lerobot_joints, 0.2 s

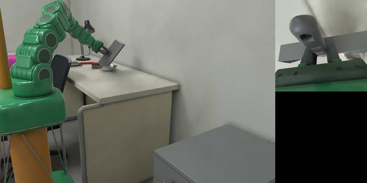R joints -31 18 -20 14 -43 17 25, 702 577 948, 83 -6 -56, -52 32 -79, 26. Camera -97 -1087 1188, 53 80 -30, 84 -55 1
{"j1.pos": -31.2, "j2.pos": 18.4, "j3.pos": -20.0, "j4.pos": 14.4, "j5.pos": -42.6, "j6.pos": 16.5, "j7.pos": 25.2, "grip.pos": 28}

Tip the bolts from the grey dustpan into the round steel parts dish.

{"j1.pos": -33.8, "j2.pos": 18.9, "j3.pos": -15.7, "j4.pos": 13.3, "j5.pos": -42.1, "j6.pos": 16.8, "j7.pos": 11.8, "grip.pos": 0}
